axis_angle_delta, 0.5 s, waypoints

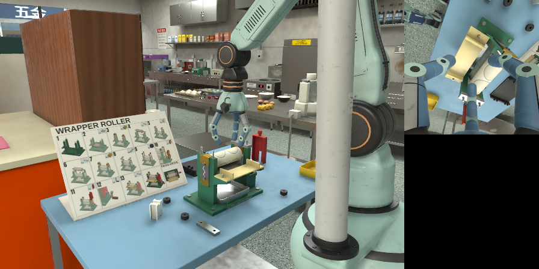R 339 38 234, 0 1 -100, 100 2 0, 58, tips 0 -36 147, 32 19 146, -32 19 146. Base. Camera -285 672 501, 74 -61 -27, -64 -77 0

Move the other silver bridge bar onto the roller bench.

position: 5.4 -11.4 0.2; rotation: -0.99 -0.08 -0.11 0.9; gripper: 5.8; thumb: 0.0 -0.1 0.0; index: 0.1 0.0 0.0; middle: 0.0 0.0 0.0
base: 0.0 0.0 0.0
